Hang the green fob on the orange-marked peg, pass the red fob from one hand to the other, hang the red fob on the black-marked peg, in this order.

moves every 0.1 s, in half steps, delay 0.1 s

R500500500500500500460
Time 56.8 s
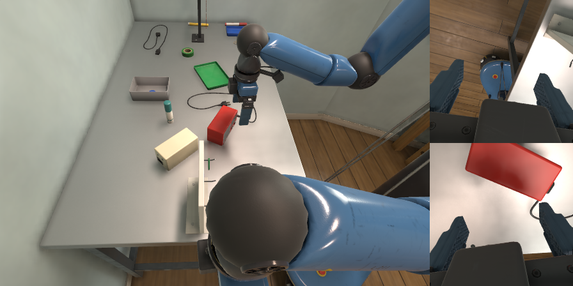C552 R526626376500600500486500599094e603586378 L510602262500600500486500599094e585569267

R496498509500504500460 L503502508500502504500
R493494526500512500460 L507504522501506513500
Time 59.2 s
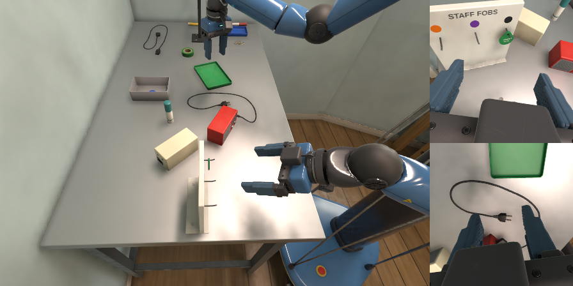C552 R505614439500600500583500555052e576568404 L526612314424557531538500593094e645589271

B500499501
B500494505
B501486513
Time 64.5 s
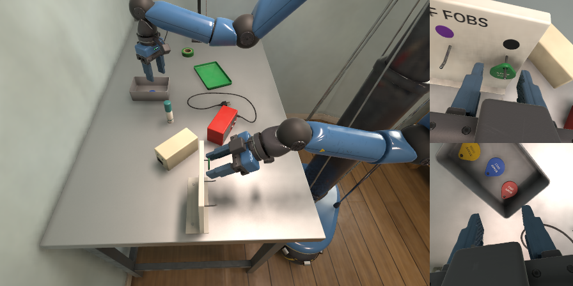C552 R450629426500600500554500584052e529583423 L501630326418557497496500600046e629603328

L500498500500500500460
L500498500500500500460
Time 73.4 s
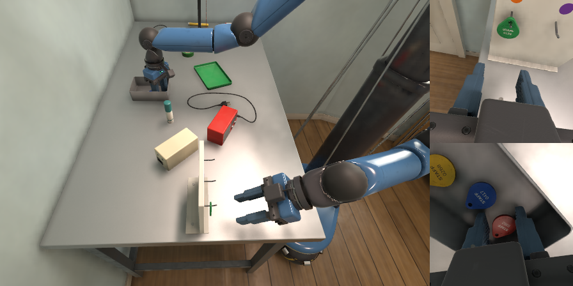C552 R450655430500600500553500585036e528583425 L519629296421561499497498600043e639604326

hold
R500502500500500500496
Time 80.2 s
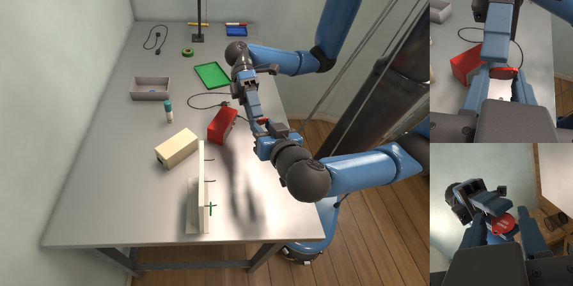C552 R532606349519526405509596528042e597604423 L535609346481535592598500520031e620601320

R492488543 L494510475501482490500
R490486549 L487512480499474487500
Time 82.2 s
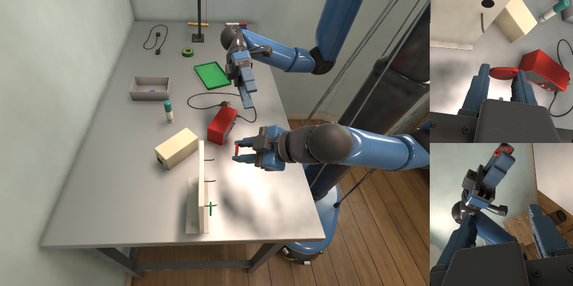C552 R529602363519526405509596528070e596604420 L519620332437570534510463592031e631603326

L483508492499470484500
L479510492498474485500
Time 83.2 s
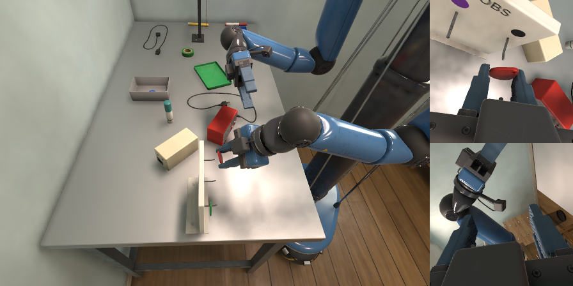C552 R529602363519526405509596528070e596604420 L509625329441578520484465592031e621601326

L497504492
L495510484
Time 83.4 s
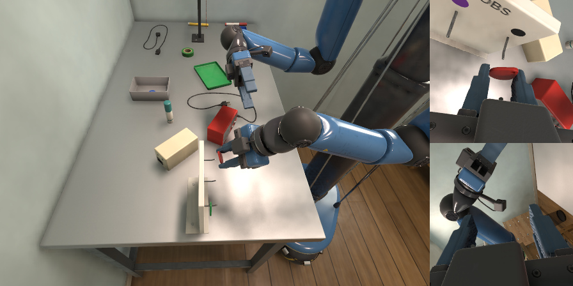C552 R529602364519526405509596528070e596604420 L509625329441578520484465592031e621601326

L496508486
L495506492
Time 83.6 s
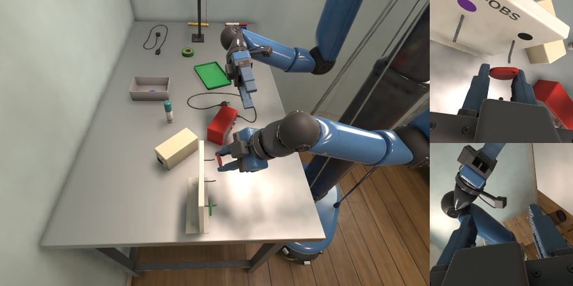C552 R529602363519526405509596528070e596604420 L509626327441578520484465592031e620601325

L495504496
L494502499
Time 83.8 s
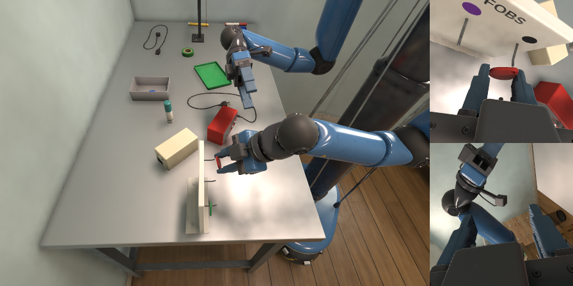C552 R529602363519526405509596528070e596604420 L508627326441578520484465592031e620601325

L491502501499500503500
L489504502500500507500
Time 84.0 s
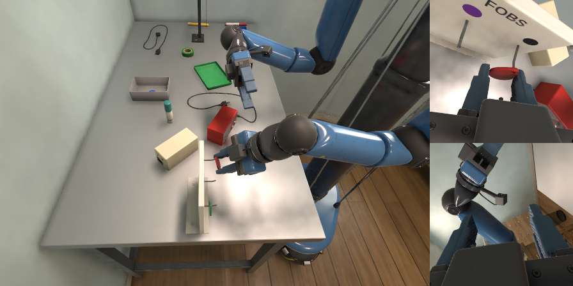C552 R529602364519526405509596528070e596604420 L507627327440578519484465592031e619601325

L488504500500500512500
L487504499499500517500
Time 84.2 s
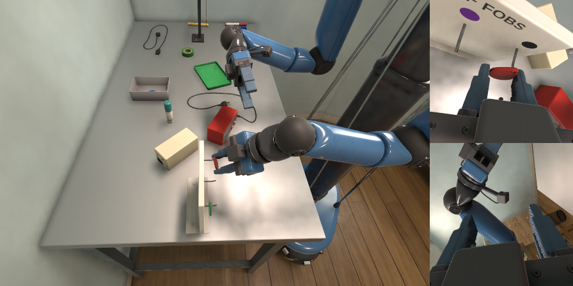C552 R529602364519526405509596528070e596604420 L506628327437575519486464592031e620601325

L487504499499498522500
L487504499499498524500
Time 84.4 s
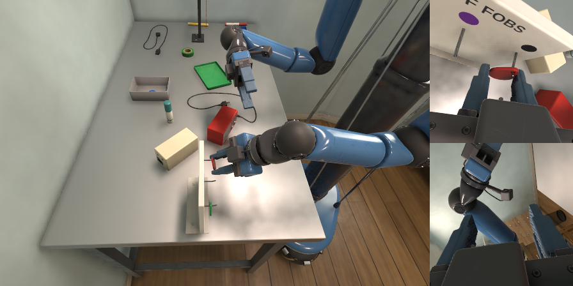C552 R529602363519526405509596528070e596604420 L504629326431570519488463592031e623602326

L486502500498500527500
L487500501500502526500
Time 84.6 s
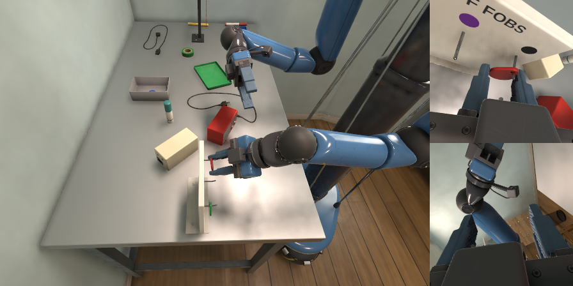C552 R529602363519526405509596528070e596604420 L502629326424563518492463593031e626603326

L493500500500500514500
hold
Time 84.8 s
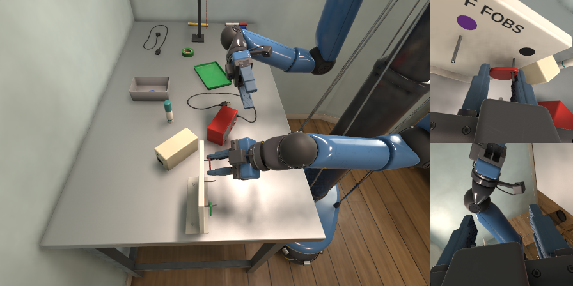C552 R529602363519526405509596528070e596604420 L502629326420558518494463593031e627603326

hold
L500500500500500500513
hold
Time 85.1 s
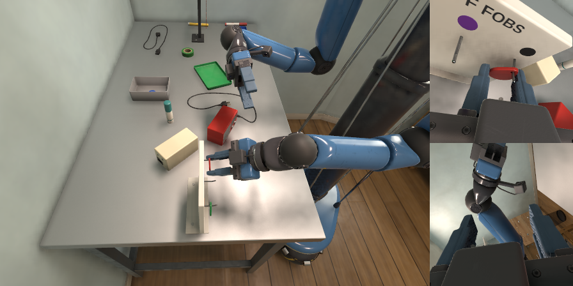C552 R529602363519526405509596528070e596604420 L501629326420558518494463593031e627603326

hold
hold
hold
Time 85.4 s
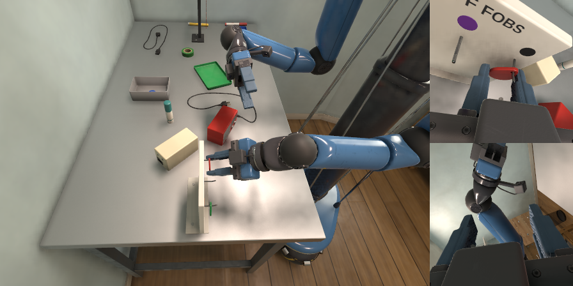C552 R529602364519526405509596528070e596604420 L502629326420558518494463593039e627603326

hold
L503498501
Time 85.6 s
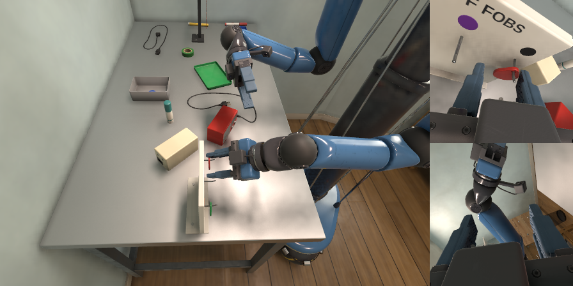C552 R529602363519526405509596528070e596604420 L502629326420558518494463593044e627603326

L517498501
L534500502500500500526
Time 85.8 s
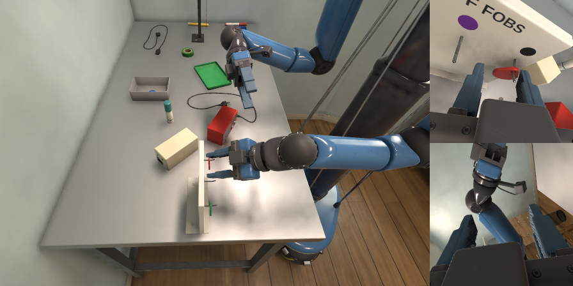C552 R529602363519526405509596528070e596604420 L502629326420558518494463593044e629603326

L553500502
L565498502
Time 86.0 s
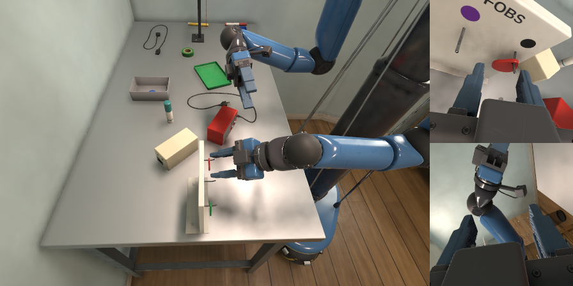C552 R529602363519526405509596528070e596604420 L507629327420558518494463593044e634604327

L556500503
L539500502
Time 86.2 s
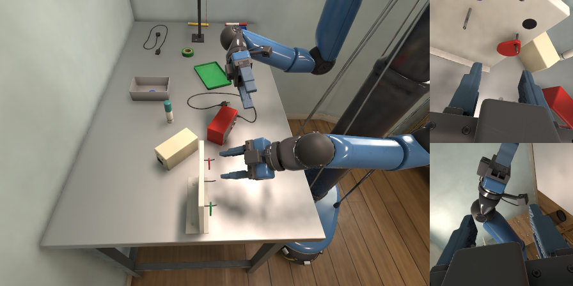C552 R529602363520526405509596528070e596604420 L514629327420558518494463593064e641604328

L519500500
hold
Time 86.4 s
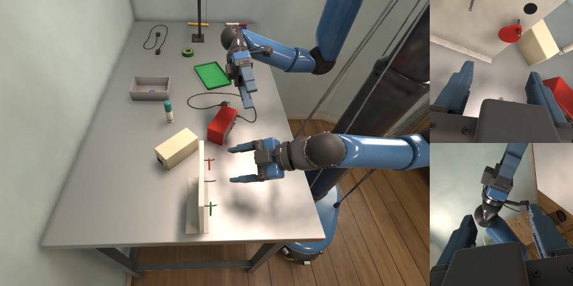C552 R529602363519526405509596528070e596604420 L518629327420558518494463593070e643604328

hold
hold
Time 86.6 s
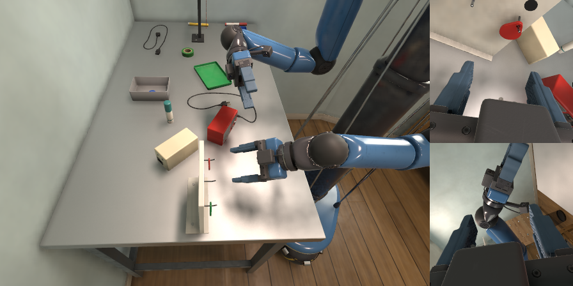C552 R529602363519526405509596528070e596604420 L518629327420558518494463593070e643604328

hold
hold
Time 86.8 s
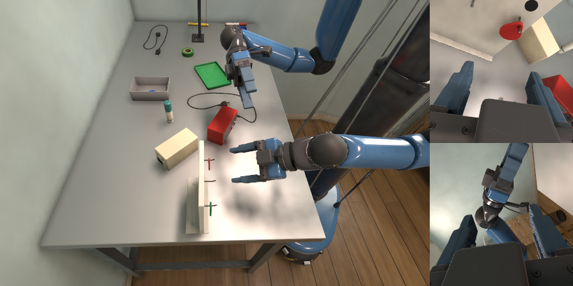C552 R529602363519526405509596528070e596604420 L518629327420558518494463593070e643604328

hold
hold
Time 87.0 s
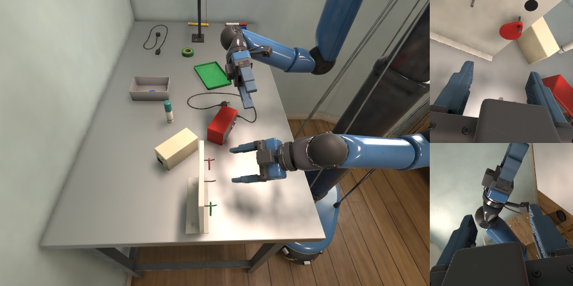C552 R529602363519526405509596528070e596604420 L518629327420558518494463593070e643604328

hold
hold
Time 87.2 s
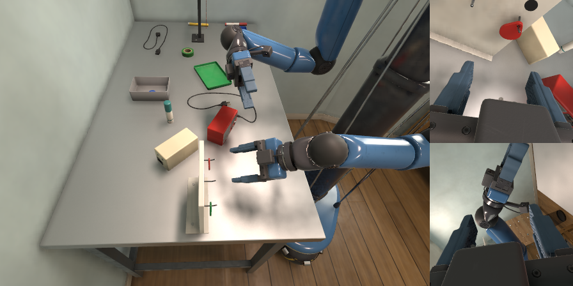C552 R529602363519526405509596528070e596604420 L518629327420558518494463593070e643604328

hold
hold
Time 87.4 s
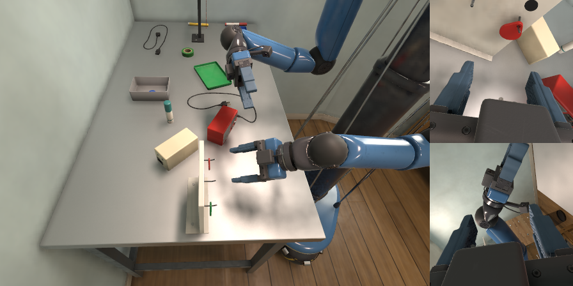C552 R529602363519526405509596528070e596604420 L518629327420558518494463593070e643604328

hold
hold
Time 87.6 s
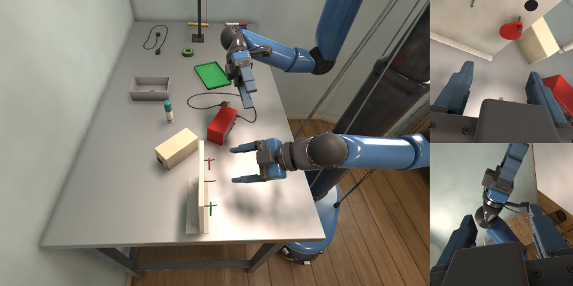C552 R529602363519526405509596528070e596604420 L518629327420558518494463593070e643604328

hold
hold
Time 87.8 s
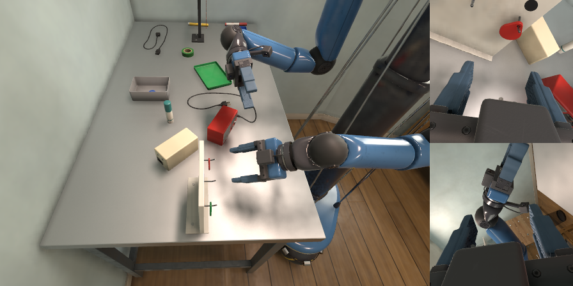C552 R529602363519526405509596528070e596604420 L518629327420558518494463593070e643604328

done
